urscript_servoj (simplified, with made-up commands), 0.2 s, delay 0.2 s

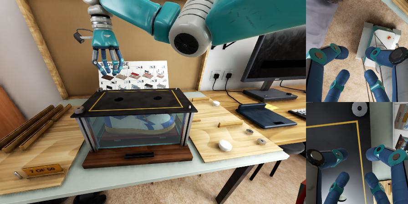R joints 73 17 -31 60 51 -113 119, 570 -123 266, 0 0 -100, 19 -98 0, 36, tips 0 -25 124, 25 0 123, 0 25 123, -24 0 123. L joints 78 87 -66 125 -78 88 23, 365 333 311, 1 0 -100, 85 -53 1, 34, tips 0 24 123, 24 0 123, 0 -24 123, -23 0 123. Torso joints 489. Base. Head -32 29. Camera 154 -48 350, 74 -47 -48, -53 -85 0
right: servoj([1.2661, 0.2905, -0.5389, 1.0433, 0.8964, -1.9719, 2.0816])
right: rq_move(182)
right: set_thumb([0.000, -0.025, 0.124])
right: set_index([0.025, 0.000, 0.123])
right: set_middle([0.000, 0.025, 0.123])
right: set_ring([-0.024, 0.000, 0.123])
left: servoj([1.3545, 1.5190, -1.1480, 2.1808, -1.3547, 1.5332, 0.4072])
left: rq_move(186)
left: set_thumb([0.000, 0.024, 0.123])
left: set_index([0.024, 0.000, 0.123])
left: set_middle([0.000, -0.024, 0.123])
left: set_ring([-0.023, 0.000, 0.123])
set_torso([0.489])
set_base([0.000, 0.000, 0.0000])
set_head([-0.5588, 0.5008])

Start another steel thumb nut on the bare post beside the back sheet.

right: servoj([1.1392, 0.6734, -0.7218, 1.5261, 1.2559, -1.9247, 1.9756])
right: set_index([0.024, 0.000, 0.123])
right: set_middle([0.000, 0.024, 0.123])
left: servoj([1.3566, 1.5198, -1.1469, 2.1807, -1.3529, 1.5351, 0.4070])
left: set_index([0.023, 0.000, 0.123])
left: set_middle([0.000, -0.024, 0.124])
left: set_ring([-0.024, 0.000, 0.124])
set_base([0.000, 0.000, -0.0005])
set_head([-0.5566, 0.5007])
